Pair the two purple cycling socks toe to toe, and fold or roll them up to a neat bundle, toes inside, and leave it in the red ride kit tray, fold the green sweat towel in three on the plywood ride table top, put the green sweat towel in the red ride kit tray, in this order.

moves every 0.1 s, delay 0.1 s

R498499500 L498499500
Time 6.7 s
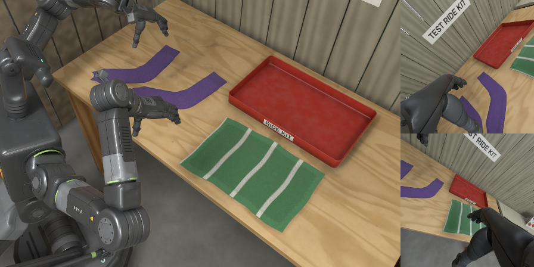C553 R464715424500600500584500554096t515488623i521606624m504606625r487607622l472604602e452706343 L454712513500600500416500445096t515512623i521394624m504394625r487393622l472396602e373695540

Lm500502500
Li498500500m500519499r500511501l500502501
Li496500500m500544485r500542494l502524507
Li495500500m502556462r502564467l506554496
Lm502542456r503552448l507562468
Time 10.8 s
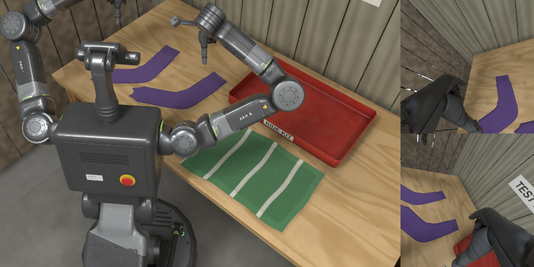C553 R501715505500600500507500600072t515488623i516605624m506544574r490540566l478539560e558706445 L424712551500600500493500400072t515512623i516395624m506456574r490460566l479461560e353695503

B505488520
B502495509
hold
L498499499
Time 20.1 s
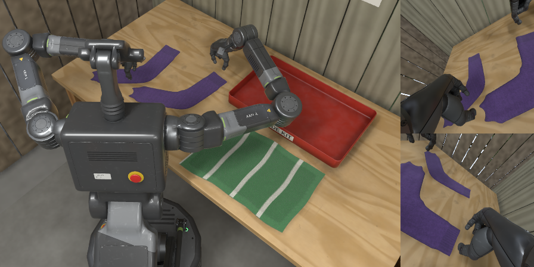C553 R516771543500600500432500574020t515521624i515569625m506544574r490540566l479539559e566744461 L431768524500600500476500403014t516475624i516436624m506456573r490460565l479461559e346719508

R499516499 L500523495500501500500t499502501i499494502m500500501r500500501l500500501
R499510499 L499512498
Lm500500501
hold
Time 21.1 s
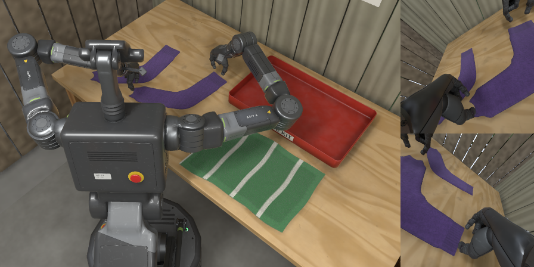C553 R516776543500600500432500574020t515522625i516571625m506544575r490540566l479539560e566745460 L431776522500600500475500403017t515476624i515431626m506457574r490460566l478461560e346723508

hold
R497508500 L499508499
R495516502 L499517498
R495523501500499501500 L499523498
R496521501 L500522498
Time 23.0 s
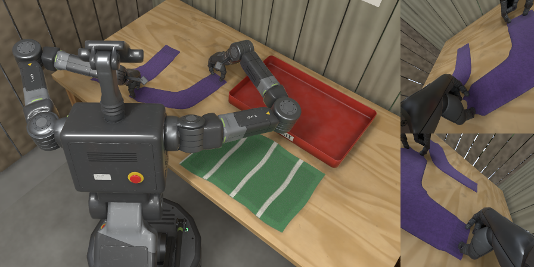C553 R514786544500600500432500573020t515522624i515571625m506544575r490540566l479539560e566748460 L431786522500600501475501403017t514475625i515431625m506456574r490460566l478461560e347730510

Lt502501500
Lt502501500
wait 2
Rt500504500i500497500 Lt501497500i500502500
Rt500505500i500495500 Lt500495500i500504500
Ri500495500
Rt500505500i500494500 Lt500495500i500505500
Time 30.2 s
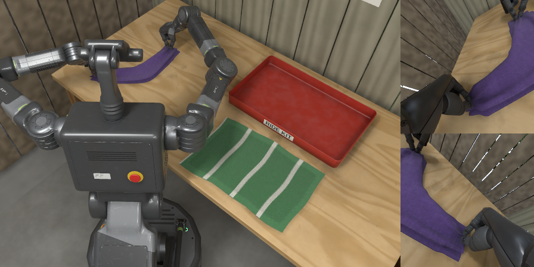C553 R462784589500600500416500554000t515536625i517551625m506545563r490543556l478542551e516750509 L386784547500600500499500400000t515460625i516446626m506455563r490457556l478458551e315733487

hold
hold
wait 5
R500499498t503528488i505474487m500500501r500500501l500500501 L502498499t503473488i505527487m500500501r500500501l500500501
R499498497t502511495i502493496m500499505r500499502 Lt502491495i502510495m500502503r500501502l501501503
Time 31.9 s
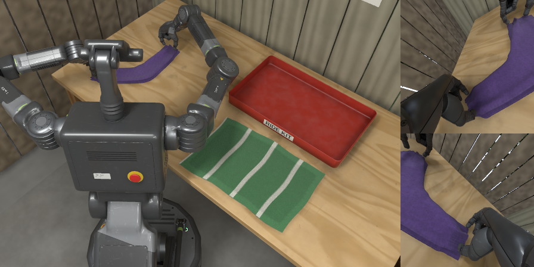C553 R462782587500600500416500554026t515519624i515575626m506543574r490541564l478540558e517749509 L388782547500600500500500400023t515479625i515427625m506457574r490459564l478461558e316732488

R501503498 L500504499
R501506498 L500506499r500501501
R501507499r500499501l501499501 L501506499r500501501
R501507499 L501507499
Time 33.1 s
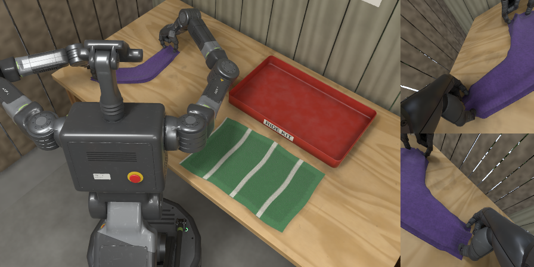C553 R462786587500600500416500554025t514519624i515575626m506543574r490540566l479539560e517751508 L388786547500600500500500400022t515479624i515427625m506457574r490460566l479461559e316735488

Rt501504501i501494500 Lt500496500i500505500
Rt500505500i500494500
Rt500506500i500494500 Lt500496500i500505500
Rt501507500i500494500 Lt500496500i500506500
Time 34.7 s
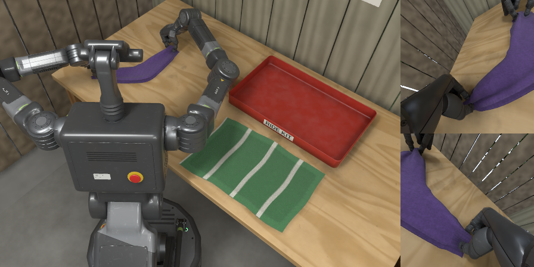C553 R463786587500600500416500554007t515524624i517549625m506543574r490540566l479539559e518751508 L388786547500600500500500400000t515466625i517447626m506457575r490460566l479461559e316735488

Rt503530490i505475486l501500497 Lt501493498i501507498
Ri504477487m500500497r500500497 Lt502481493i503519492m500500497r500500498l500500498
Rt503527490m500500497r500500497l501501497 Lt504471488i506529486r500500497
Rm500500497 Lt503468486i505531483m500500497l501500497
Rt503528490i505476486m500500497r500500497 Lt503469486m500500497r500500497
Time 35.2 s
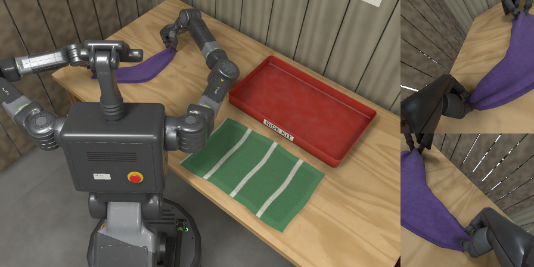C553 R462786587500600500416500554001t515529624i518545624m506543569r490540561l479539555e518751508 L388786547500600500500500400000t516464625i518448626m506457572r490460564l479461558e316735488

Rm500500497r500501497l500500498 Lm500500497r500500497l501499498
Rm500500497l500500498 L500499499m500500497l500500498
Rm500500497r500501497l500500498 L501492499m500500497r500500497l500500498
Ri505475486l500501498 L503484499m500500497l500500498
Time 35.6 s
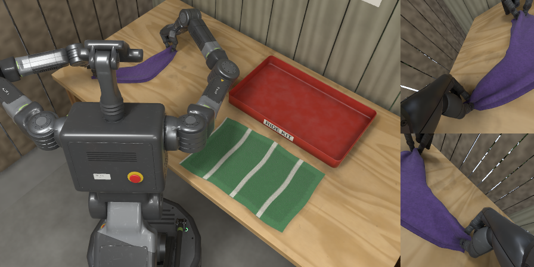C553 R462786587500600500416500554000t515529624i518545624m506543566r490541558l479540553e518751508 L388786547500600500500500400000t515464625i517448626m506457568r490460561l479460555e316734488

Rt503529490m500501498r500501498 L506476499m500500497r500499497l500499498e504487503
Rt503531489i505475485l500501499 L507474499m500500497l500499498
Rm500501499r500501499l500501499 L508476500l500499498
Rm500501499r499501499 L506484500m500499498r499499498
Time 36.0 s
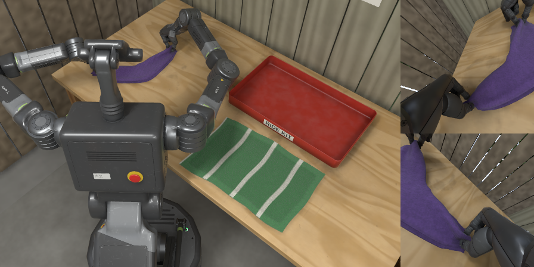C553 R462786587500600500416500554001t515529624i518545624m506544563r490542556l478541551e518751508 L390777547500600500500500400000t515464625i517448626m507457565r490459558l479459552e318730490

L503492500l500499499
L501497500m500499499r500499499
Rr500501500 Lm500499499r500498499
hold
L502498499
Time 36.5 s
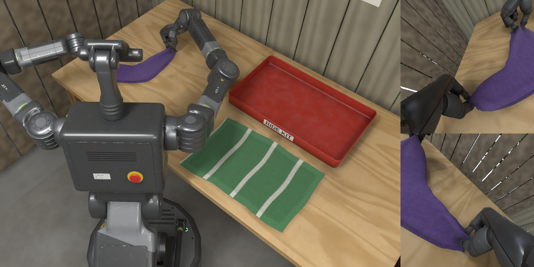C553 R462786587500600500416500554001t515529624i518546624m506545563r490543556l478542550e518751508 L391775547500600500500500400000t515464625i517448626m506455563r490458556l478458551e318729490

L509491499
L518483499500500501500
L531476500498500504500
R501504500498500501500 L541473500496500509500e545474532
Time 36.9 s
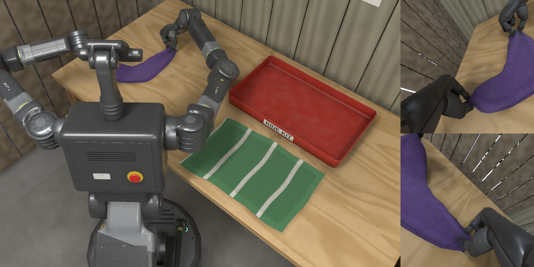C553 R462786587500600500416500554001t515529624i518545624m506545563r490543556l478542550e518750508 L396771547499600500500500400000t515464625i517448626m506455563r490457556l478458551e321727492

R501504500497500502500 L545476501494500514500e558471535
R501503500496500503500 L544482502493500517500e564471531
R501503500496500503500 L544490504493500518500
R501504500496500503500 L544496507493500518500
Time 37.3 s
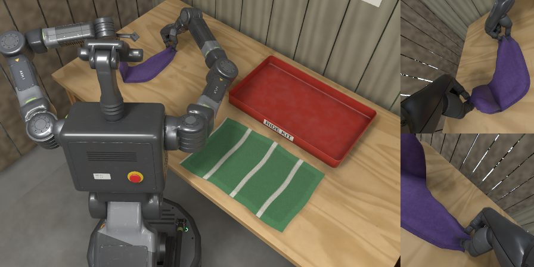C553 R463786587497600495416500555001t515530624i518546624m506545563r490543556l478542550e516750509 L414762548478597490501490401000t515464625i517448626m506455563r490457556l478458551e348715507

R501504500495500503500 L546505511493501519500
R501503500495500504500 L546514514493501518500
R501504500494500504500 L542523515493500517500
R500504499494500504500 L536528513494500515500
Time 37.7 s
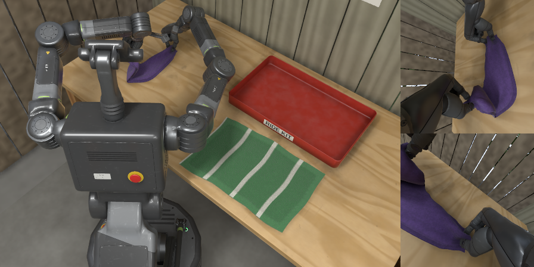C553 R463786588492599488416499555001t515530624i518546624m506545563r490543556l478542550e512750510 L431766553455587480505480402000t515464625i517448626m506455563r490457556l478458551e378715513

R500503499495500503500 L526531510496500512500e552525501
R499503499497499502500 L517531507497500508500e537530501
R499503499498499501500 L508528504499500505500
L504523501
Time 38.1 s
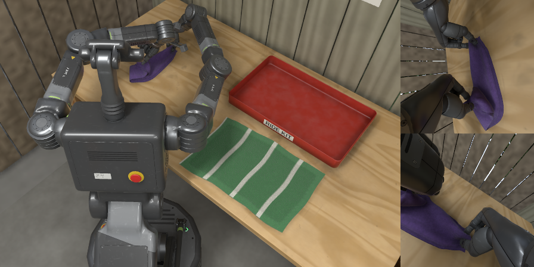C553 R463786588489598483416500554001t515530624i518546624m506545563r490543556l478542550e510749511 L438777556444579476508476403000t515464625i517448626m506455563r490457556l478458551e393723513

L501513500i506530484
hold
hold
hold
hold
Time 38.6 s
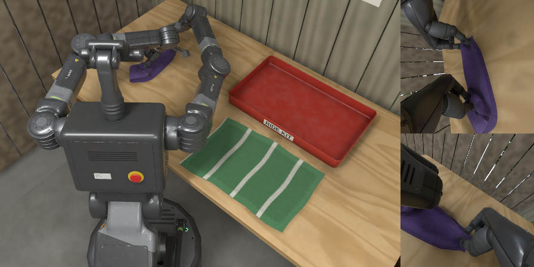C553 R463786588489598483416500554001t515530624i518546624m506545563r490543556l478542550e509748511 L439782556443579476508476403000t515464625i517448626m506455563r490457556l478458551e395727514

hold
L498499499
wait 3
L499499500499500500500
hold
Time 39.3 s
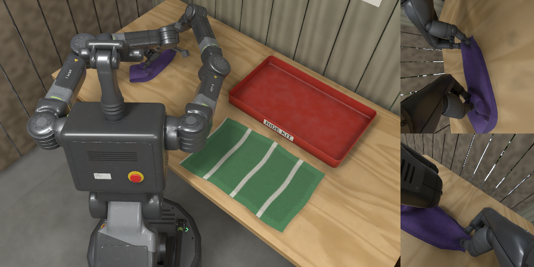C553 R463786588489598483416500554001t515530624i518546624m506545563r490543556l478542550e509748511 L439782556443579476508476403000t515464625i517448626m506455563r490457556l478458551e395727514

hold
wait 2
L500499499t503473489i505526487m500500501r500500501
L501499500t502489495i502508496m500501505r500500503l501501503
L501498500t501509499i499485501m500499507r500502507l501503505
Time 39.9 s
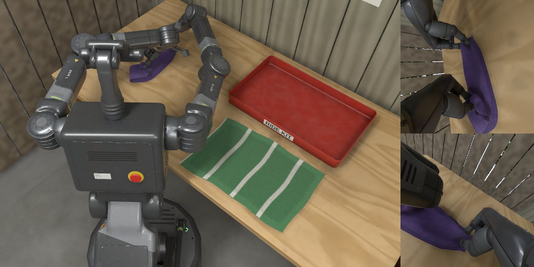C553 R463786588489598483416500554001t515530624i518546624m506545563r490543556l478542550e509748511 L439782556443579476508476403000t515464625i517448626m506455564r490457557l478458552e396727514

L501498500t500516500i498479500m500501509r500503508l500502504
L502498500t500518500i498477499m500501508r500502506
L502496501501500499500t500511500i499487499m500502505r500501503l500500502
L502487501502500495500t500503500i500496500m500500502r500500502
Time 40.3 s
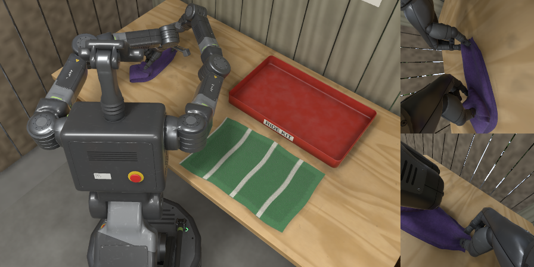C553 R463786588489598483416500554001t515530624i518546624m506545563r490543556l478542550e509748511 L440781556443579476508476403024t515480624i515426625m507457574r490460565l478461556e397727513

R499502498 L499476500504500491500i500501500
R498497497501500499500 L488468497506500486500l500500502
R498491496503500498500 L474466492508500482500
R497483495504500498500 L459468488508500480500
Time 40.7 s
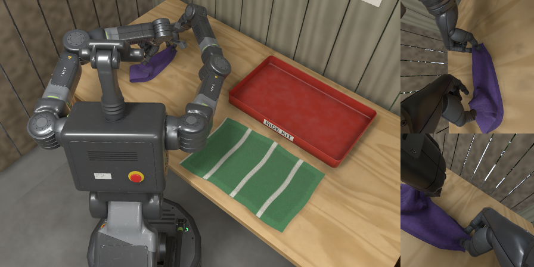C553 R463786587489598483416500554001t514530624i518546624m506545563r490543556l478542550e509748511 L439773556454587481504481402024t515480624i515426625m507456574r490460566l478461558e390723514

R496477493505500497500 L450473484508500480500l501500501
R494474490506500497500 L445480483507500482500
R492474487506500496500 L443485483507500483500
R490474484507500496500e515491496 L442489484506500484500
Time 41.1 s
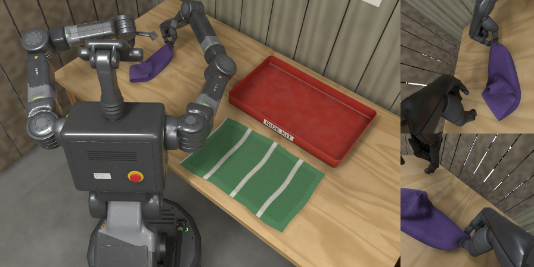C553 R461776584494599491416500554001t515530624i518546624m506545563r490543556l478542550e516746509 L417763550482598493500493400024t515480624i515427625m507456574r490460566l479461559e350722510

R489475483507500496500 L443492484505500485500
R490479483505500497500 L452495486504500489500e441512465
R493484487504500497500 L463496489503500492500e458508470
R497491493 L480497494
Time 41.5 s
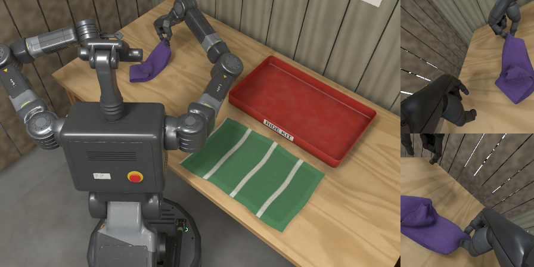C553 R457768579499600499416500554001t515530624i518546624m506545563r490543556l478542550e521743508 L399761545498600500499500400024t515480624i515427625m507456574r490460566l479461559e325726496

L493499498500499498500
hold
L501499500
hold
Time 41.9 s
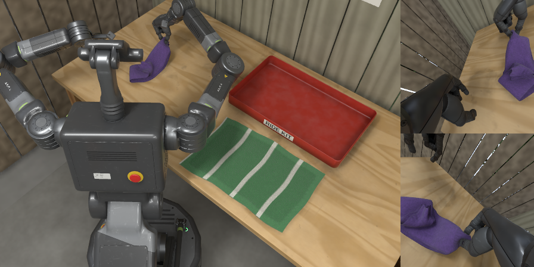C553 R457767579500600500416500554001t515530624i518546624m506545563r490543556l478542550e521743508 L397761545500600500500500400024t515480624i515427625m507456574r490460566l479461559e323727495

R500498498
hold
R500498498 L501499499
hold
L501499499
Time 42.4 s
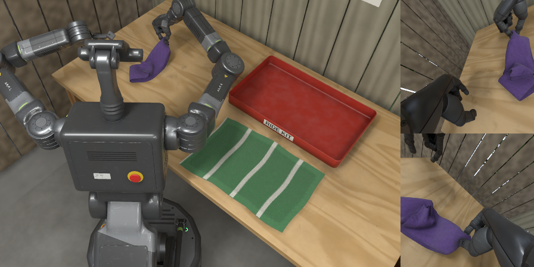C553 R457767578500600500416500554001t515530624i518546624m506545563r490543556l478542550e521743508 L397760545500600500500500400024t515480624i515427625m507456574r490460566l479461559e323727495

hold
hold
R496496492502502497500 L490499496
R492493485504505494500 L478498493500501500500
R486489477506508491500 L464497489
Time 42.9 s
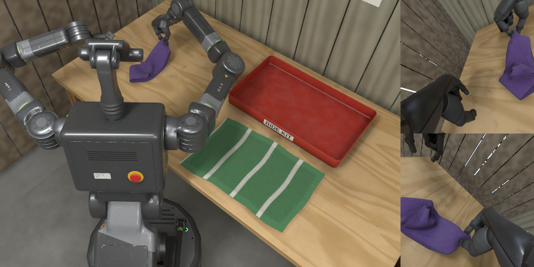C553 R456767577502600501417501556001t515530624i518546624m506545563r490543556l478542550e522743508 L395760545500600500500500400024t515480624i515427625m507456574r490460566l479461559e322727494

R483487473508510489500 L456496487
R480488470509510488500 L450497486
R478491471510511487500 L450497486e469505455
R474496472511511486500 L450497486
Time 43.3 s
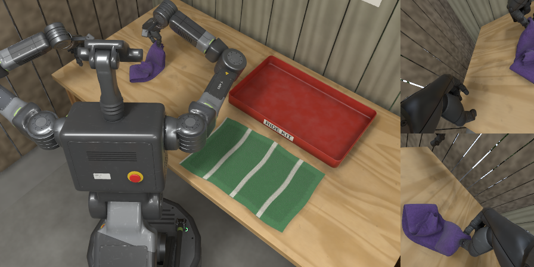C553 R449762566520597512427507568001t514530624i518546624m506545562r490543556l478542550e522736507 L375759539500600500499500400024t515480624i515427625m507456574r490460566l479461559e308730476

R470500474513511485500 L450496487500501500500
R467507475514511485500 L451497487
R466512476515511484500t504531488e453487512 L454496487
R468520478516511484500e448493511 L463496489
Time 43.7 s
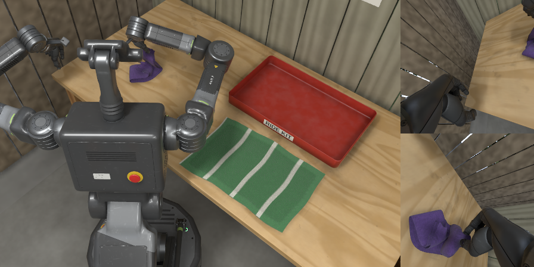C553 R437764557542587525440506580001t514530624i518545624m506545562r490543556l478542550e508731512 L355758534501600500498500400024t515480624i515427625m507456574r490460566l479461559e299733458

R473526482516510485500e449500508 L475497492
R481530487513507489500e459507505 L486498496
R488528492509504493500 L494498498
R494525494505502496500 L499498498
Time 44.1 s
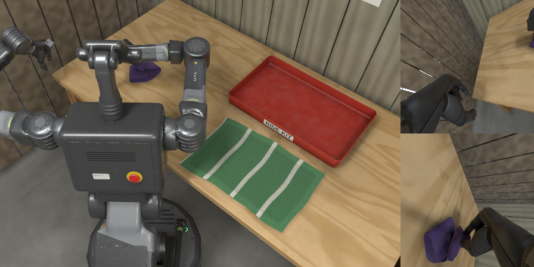C553 R428774552559573534449500586000t514530624i518545624m506545562r490543556l478542550e492732514 L348758532501600500498500400024t515480624i515427625m507456574r490460566l479461559e298734452

R497520496
R499512498
hold
hold
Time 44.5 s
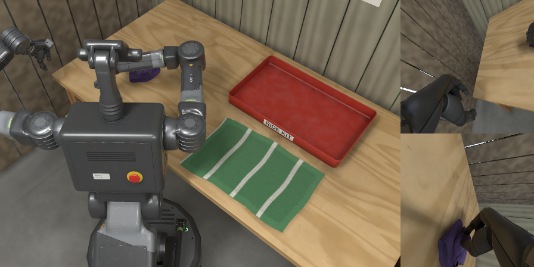C553 R427780551560572535450500586000t514530624i518545624m506545562r490543556l478542550e489735514 L348758532500600500498500400024t515480624i515427625m507456574r490460566l479461559e297734451

hold
hold
hold
R502500500 L502499499
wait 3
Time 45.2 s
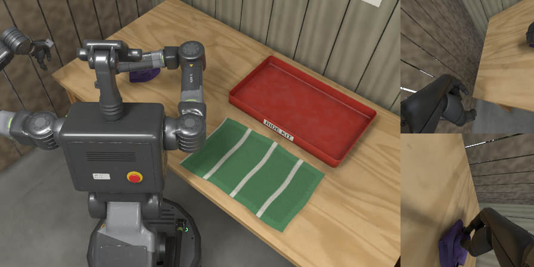C553 R428780551560572535450500586000t514530624i518545624m506545562r490543556l478542550e490735514 L348758532500600500498500400024t515480624i515427625m507456574r490460566l479461559e298734451

hold
Rt504530489i505476486
R500498498t503516495i501493496m500499503r500499502l500499501
R499498498t502491501i498524504m500499506r500498507l501498505
R498498497t502475500i498540502m500497509l500499506
R498498498t501470500i498539501m500499508r500499504l501499505
R498497498t500478499i499526498m500499504r500500502
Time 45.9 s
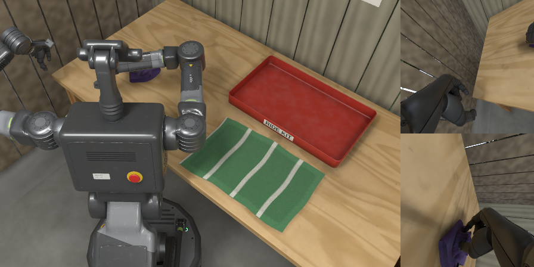C553 R427780551560572535450500586035t515511625i515580627m506542571r490541562l478540556e489735514 L348758532500600500498500400024t515480624i515427625m507456574r490460566l479461559e298734451

R499497498t500492499m500501503r500500502l500500502
R499496497500500501500t500499500l500500502
R498489497498500504500i500501500r500500502
R497480497495500508500
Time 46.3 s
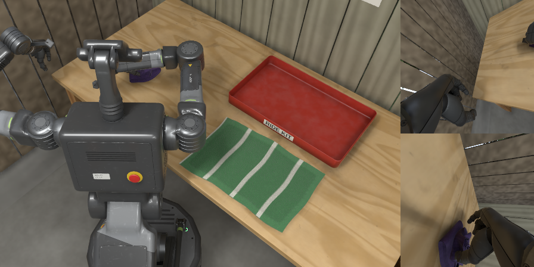C553 R426778550559573534450500586049t515503624i515590625m506543574r490541564l478540558e489735514 L348758532500600500498500400024t515480624i515427625m507456574r490460566l479461559e298734451

R500475499492500514500l501500501
R504476501489500518500r500499501
R508481503488500521500e531504498
R510487505488500522500e533508497
